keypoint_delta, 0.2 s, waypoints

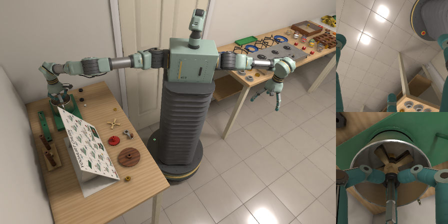R -616 994 973, 0 100 0, -44 0 -90, 21, tips 0 -20 132, 16 8 132, -16 8 132. L 641 826 898, 0 100 -1, -100 0 -3, 142, tips 0 82 147, 71 -41 147, -71 -41 147. Base. Camera 1113, 5 73 68, 100 -7 0

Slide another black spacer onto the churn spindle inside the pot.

R500506501493499486506500512t500503498i495497497m505496496 L500500500500500500500500500
